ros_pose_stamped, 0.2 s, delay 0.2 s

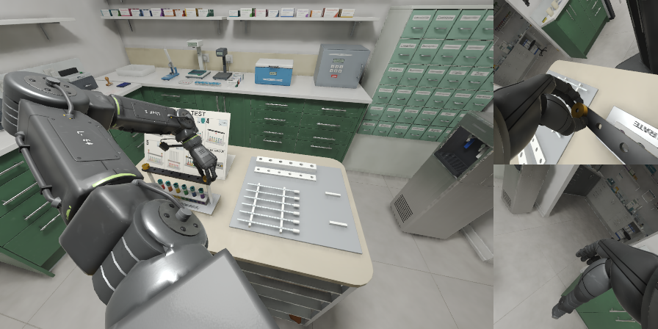R 416 -340 1177, 0 0 -100, 88 -48 0, 81, tips 13 -10 103, 18 89 104, 3 90 105, -11 90 102, -24 88 86. L 252 509 1017, 0 0 -100, -26 97 0, 19, tips 12 -24 104, 21 -55 105, 5 -56 105, -8 -36 47, -18 -35 43. Base. Head 54 41. Camera 103 68 1462, 45 61 -66, 80 -59 0
right_pose: {position: {x: 0.4164, y: -0.3402, z: 1.1769}, orientation: {x: 0.860, y: 0.509, z: 0.001, w: 0.001}}
right_gripper: {position: 0.0806}
right_thumb: {thumb_x: 0.0126, thumb_y: -0.0104, thumb_z: 0.1033}
right_index: {index_x: 0.0177, index_y: 0.0890, index_z: 0.1043}
right_middle: {middle_x: 0.0033, middle_y: 0.0896, middle_z: 0.1053}
right_ring: {ring_x: -0.0105, ring_y: 0.0899, ring_z: 0.1022}
right_little: {little_x: -0.0236, little_y: 0.0879, little_z: 0.0857}
left_pose: {position: {x: 0.2521, y: 0.5086, z: 1.0170}, orientation: {x: -0.132, y: 0.991, z: -0.001, w: 0.002}}
left_gripper: {position: 0.0190}
left_thumb: {thumb_x: 0.0124, thumb_y: -0.0238, thumb_z: 0.1038}
left_index: {index_x: 0.0207, index_y: -0.0551, index_z: 0.1052}
left_middle: {middle_x: 0.0054, middle_y: -0.0557, middle_z: 0.1047}
left_ring: {ring_x: -0.0081, ring_y: -0.0360, ring_z: 0.0467}
left_little: {little_x: -0.0182, little_y: -0.0351, little_z: 0.0428}
base: {forward: 0.0000, left: 0.0000, turn_left: 0.000}
head: {pan: 0.934, tilt: 0.713}

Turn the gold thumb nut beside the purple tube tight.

right_pose: {position: {x: 0.4157, y: -0.3398, z: 1.1774}, orientation: {x: 0.860, y: 0.509, z: 0.001, w: 0.002}}
left_pose: {position: {x: 0.2512, y: 0.5091, z: 1.0164}, orientation: {x: -0.072, y: 0.997, z: 0.000, w: 0.002}}
left_gripper: {position: 0.0043}
left_thumb: {thumb_x: 0.0135, thumb_y: -0.0330, thumb_z: 0.1012}
left_index: {index_x: 0.0194, index_y: -0.0476, index_z: 0.1032}
left_middle: {middle_x: 0.0054, middle_y: -0.0489, middle_z: 0.1017}
left_ring: {ring_x: -0.0082, ring_y: -0.0361, ring_z: 0.0464}
left_little: {little_x: -0.0178, little_y: -0.0348, little_z: 0.0430}
base: {forward: -0.0001, left: 0.0001, turn_left: 0.000}
